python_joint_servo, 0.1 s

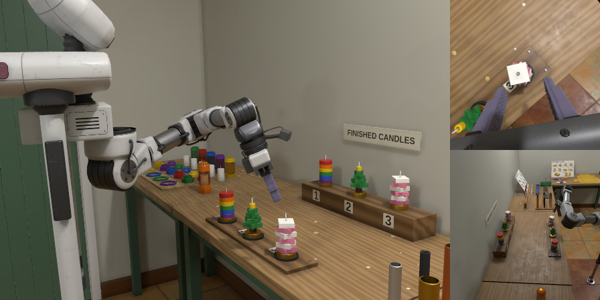R joints -41 101 70 130 89 90 -69, 623 -181 191, 34 -14 -93, -38 -93 0, 52. Torso joints 578. Base. Camera 161 -1128 483, 32 93 -17, 94 -33 -3
arm.servo_j([-0.717, 1.760, 1.226, 2.268, 1.559, 1.570, -1.197])
arm.gripper.move(0.052)
torso.move(0.578)
base.move(0.000, 0.000, 0.000)

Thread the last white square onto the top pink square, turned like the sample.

arm.servo_j([-0.706, 1.803, 1.147, 2.302, 1.475, 1.606, -1.259])
